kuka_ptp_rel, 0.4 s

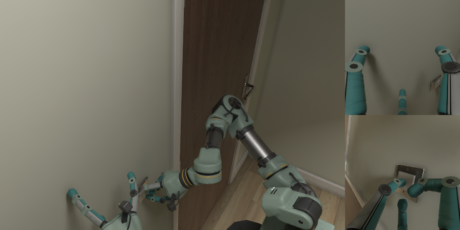R joints 111 27 -83 134 -144 100 -89, 458 -1 1210, 67 34 -66, 74 -29 61, 10, tips 0 0 147, 17 9 108, -16 9 108. L joints 109 62 -50 134 -133 82 -40, 447 192 1454, 89 -46 -7, -42 -86 30, 142, tips 0 82 147, 71 -41 147, -71 -41 147. Torso joints 408. Camera 73 483 2131, 39 -63 -68, -85 -53 0

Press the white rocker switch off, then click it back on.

R: PTP_REL {A1 -1.16, A2 0.17, A3 0.18, A4 -1.85, A5 -0.40, A6 -0.65, A7 -1.87}
R: GRIP(9.4)
L: PTP_REL {A1 -0.08, A2 0.05, A3 0.01, A4 0.11, A5 -0.05, A6 -0.05, A7 0.08}
